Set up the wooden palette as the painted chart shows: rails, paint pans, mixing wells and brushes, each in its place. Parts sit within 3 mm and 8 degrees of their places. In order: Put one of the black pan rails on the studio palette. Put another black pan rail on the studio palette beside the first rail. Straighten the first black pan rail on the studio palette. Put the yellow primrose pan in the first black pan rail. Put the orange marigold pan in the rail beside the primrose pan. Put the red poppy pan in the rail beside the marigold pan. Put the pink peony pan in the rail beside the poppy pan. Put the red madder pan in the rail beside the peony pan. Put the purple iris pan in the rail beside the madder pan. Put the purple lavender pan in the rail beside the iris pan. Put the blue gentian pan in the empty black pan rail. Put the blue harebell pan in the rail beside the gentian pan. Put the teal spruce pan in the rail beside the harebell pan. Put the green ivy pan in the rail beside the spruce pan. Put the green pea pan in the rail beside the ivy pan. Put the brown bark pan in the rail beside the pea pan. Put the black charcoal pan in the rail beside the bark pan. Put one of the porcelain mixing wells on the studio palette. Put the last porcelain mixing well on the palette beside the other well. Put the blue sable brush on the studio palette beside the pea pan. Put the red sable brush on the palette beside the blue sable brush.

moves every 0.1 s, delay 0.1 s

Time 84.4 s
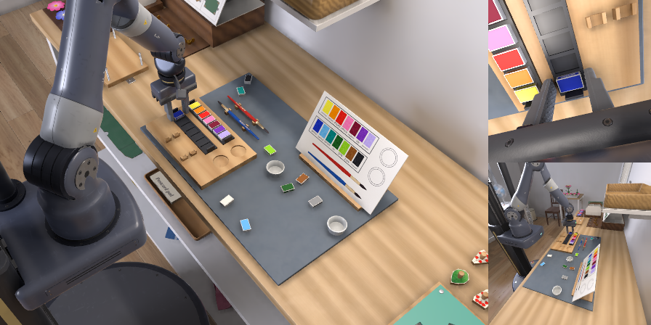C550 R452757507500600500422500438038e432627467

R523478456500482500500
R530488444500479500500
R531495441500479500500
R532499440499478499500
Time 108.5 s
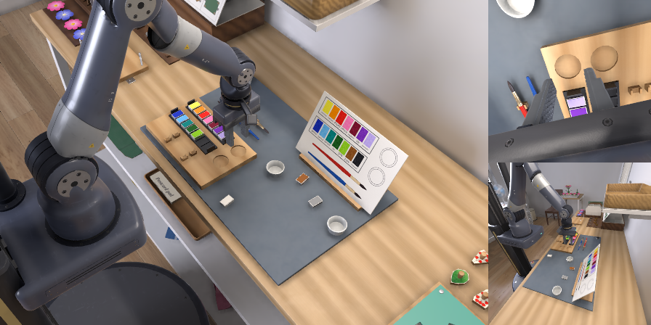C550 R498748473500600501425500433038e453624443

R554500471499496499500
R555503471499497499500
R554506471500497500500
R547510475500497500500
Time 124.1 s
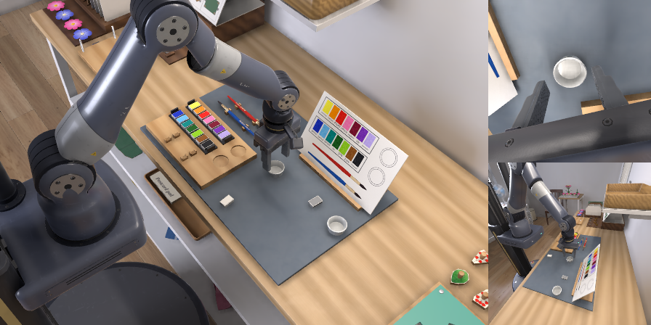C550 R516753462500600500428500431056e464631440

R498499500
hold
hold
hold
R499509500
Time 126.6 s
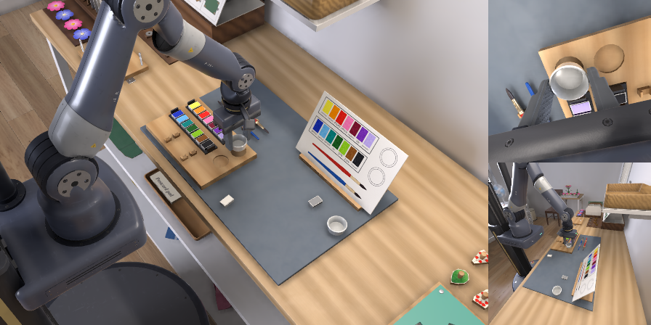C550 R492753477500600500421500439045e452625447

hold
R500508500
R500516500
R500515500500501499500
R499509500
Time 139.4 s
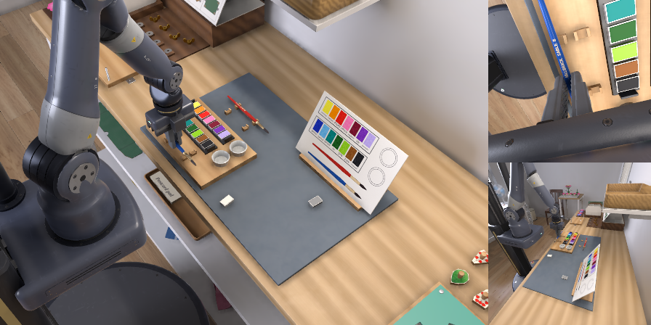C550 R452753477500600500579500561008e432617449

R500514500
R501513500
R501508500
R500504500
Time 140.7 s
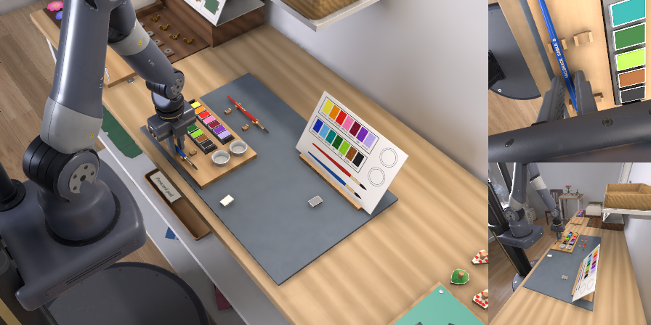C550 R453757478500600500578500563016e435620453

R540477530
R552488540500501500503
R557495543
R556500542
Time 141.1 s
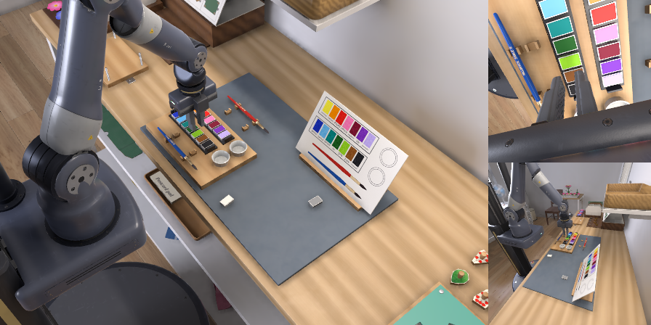C550 R469748490500600500579500562016e437620452

R555504541
R548509536
R537516528
R522516517501501500500
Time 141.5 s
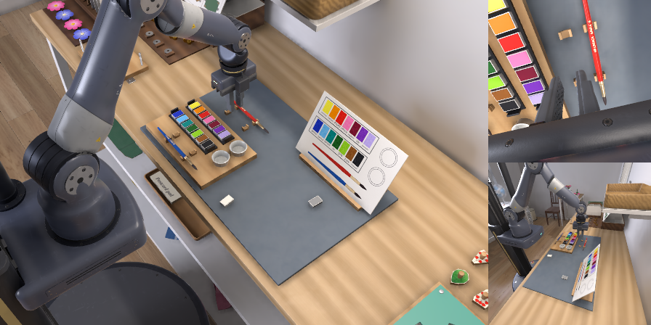C550 R495750509500600499579501561019e453636464

R509508507
R502501501501500499500
hold
R499499499
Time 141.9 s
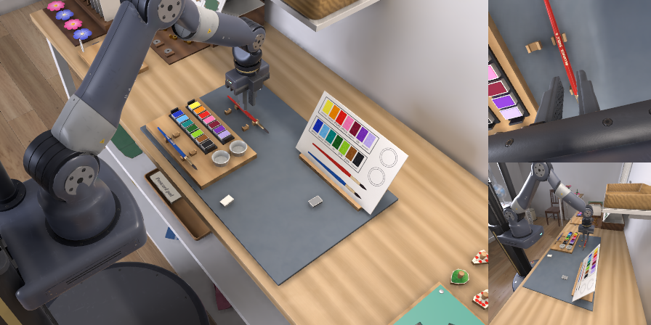C550 R499754512500600500579500561019e455639466

hold
hold
R499499499
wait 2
R499509498
R499519498
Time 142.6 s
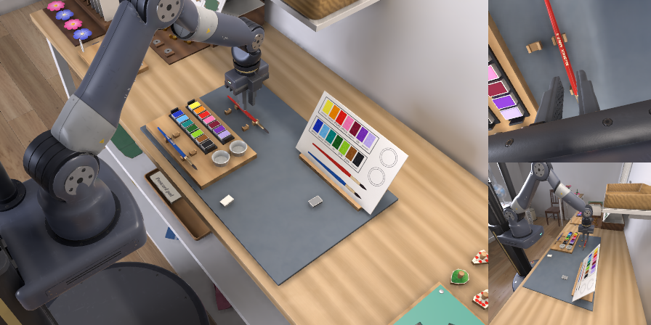C550 R498754512500600500579500561019e455639466

R500521499
R500516499
R500509499
R499503499500500500489
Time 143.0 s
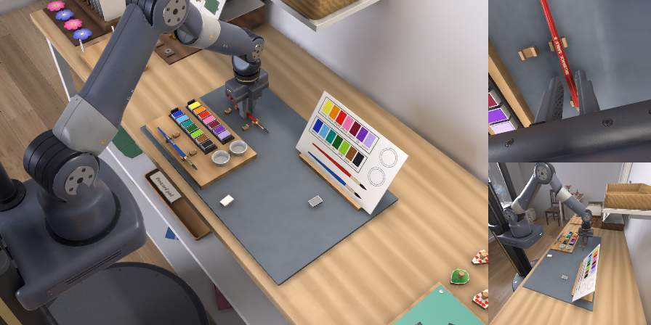C550 R498762512500600500579500561019e457643468

hold
R500499499
hold
R500499499500500500497
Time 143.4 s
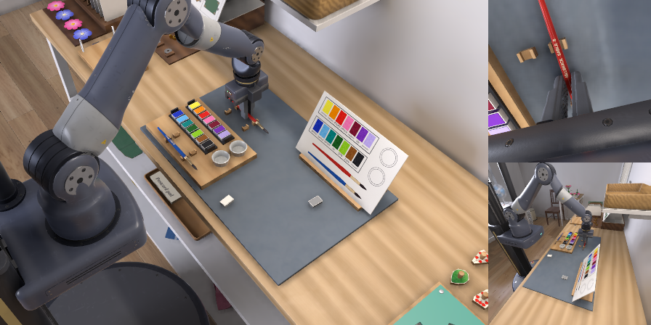C550 R498763512500600500579500561008e458643468

hold
R499496498
R496481497
R491465493
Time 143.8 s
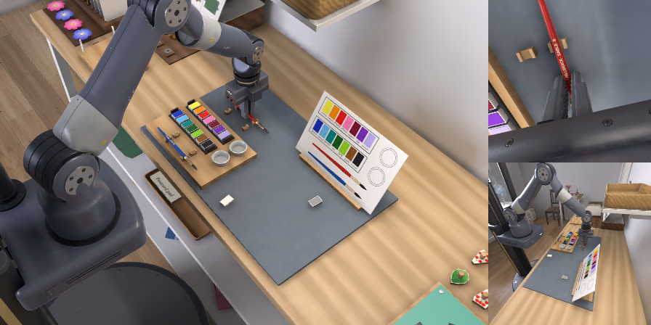C550 R498762512500600500579500561008e458643468

R475465480
R459475467
R451486461
R449495460
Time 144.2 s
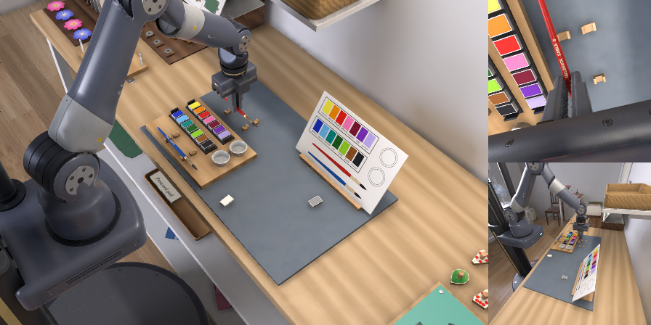C550 R488749504500600500579500561008e448630460

R448501460
R450505461
R459511468
R472515478
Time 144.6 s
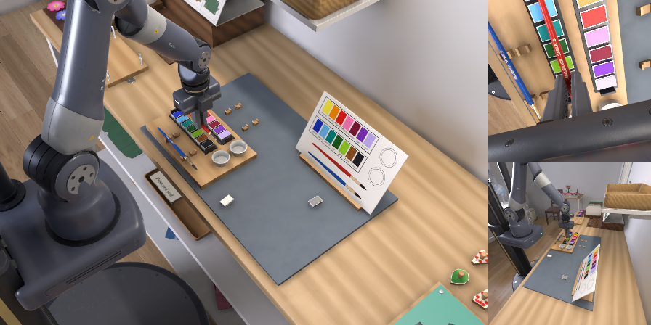C550 R463750486500600500579499561008e435619450

R486511488
hold
R500500499
hold
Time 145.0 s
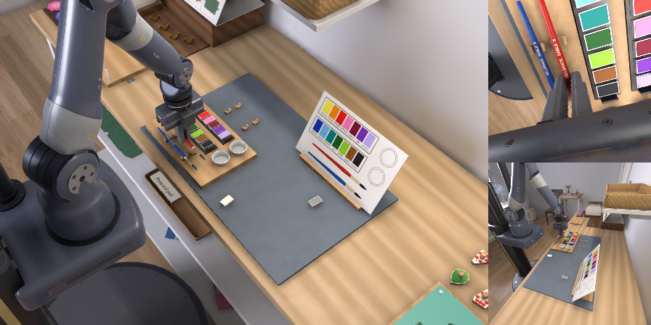C550 R458753481500600500579500561008e435619451

hold
hold
R501500500
R501501500
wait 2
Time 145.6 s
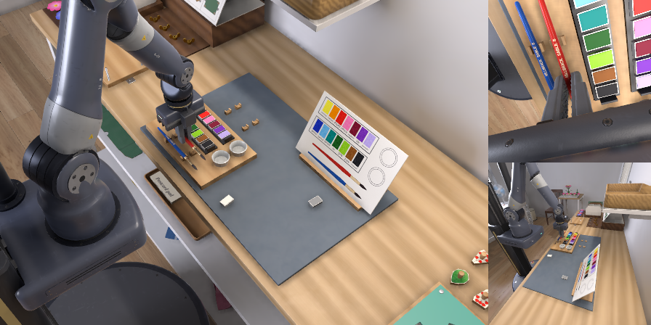C550 R458754482500600500579500561008e435619451

hold
R500506499
R500512499
R500512499
R500508499
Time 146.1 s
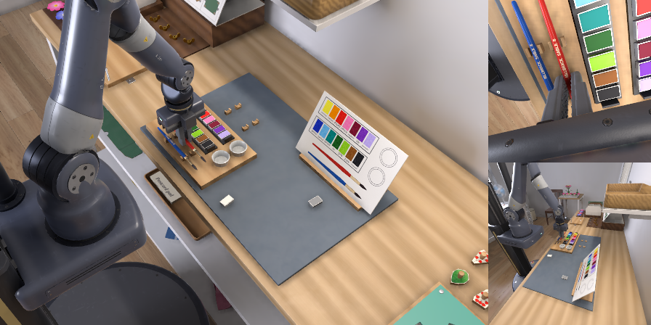C550 R458757482500600500579500561008e437621453

hold
hold
R500500499500500500508
hold
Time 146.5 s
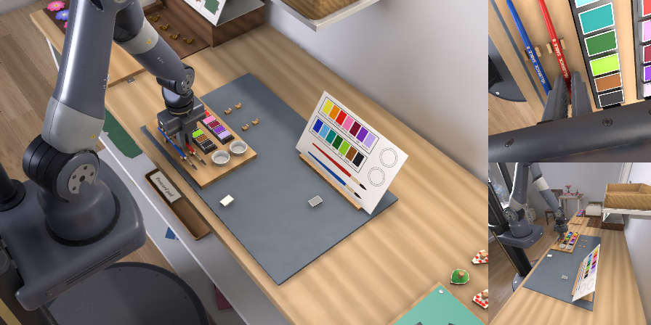C550 R458759481500600500579500561008e438622455

hold
hold
R500497500
R500483500
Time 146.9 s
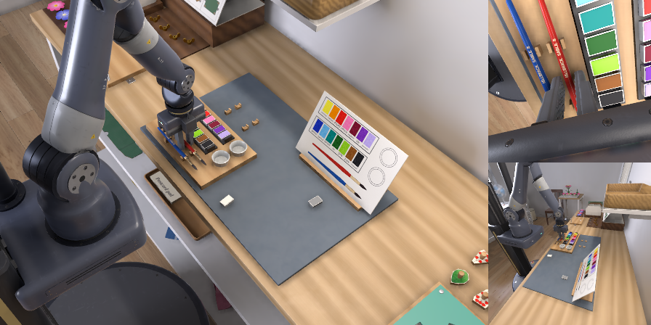C550 R458758481500600500579500561016e438622455

R499466499
R499451499
R500443499500500500540
R500440498500500500540
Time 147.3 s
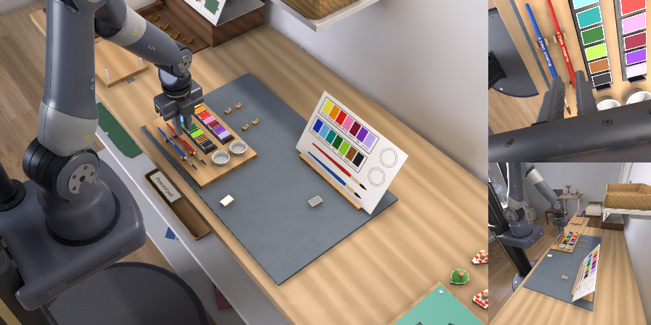C550 R458742482500600500579500561016e430615445

R501439498500500500540
R503440497500500500540
R508442496500500501540
R520450490500500501540
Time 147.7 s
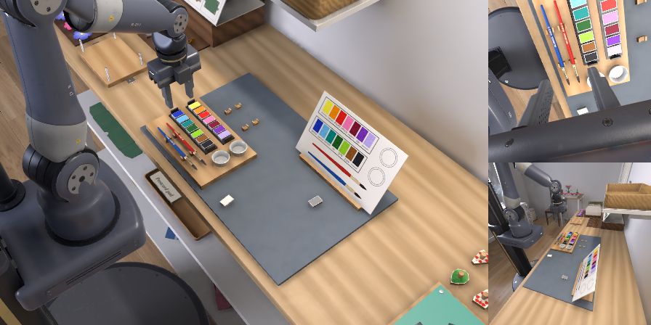C550 R459716481501600501579499561051e417609427

R531462485500500500535
R533483484
R528500486
R517505492499500500500
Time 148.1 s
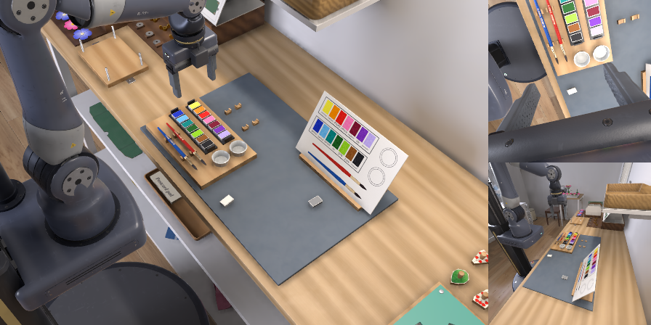C550 R471703475500600501579500561087e414608422

R506502497
hold
R500500499
hold
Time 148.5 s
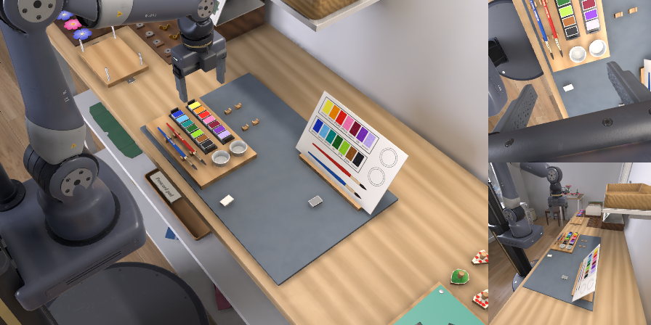C550 R474704474500600500579500561090e417608423

hold
hold
hold
hold
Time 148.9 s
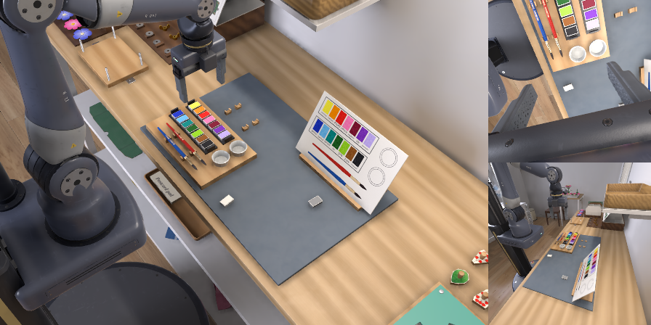C550 R474704474500600500579500561090e417608423

hold
hold
hold
hold
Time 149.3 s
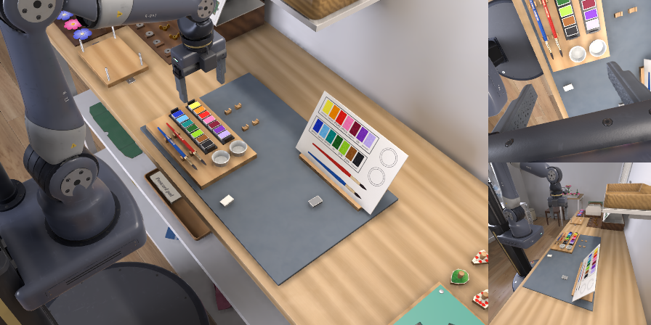C550 R474704474500600500579500561090e417608423

done
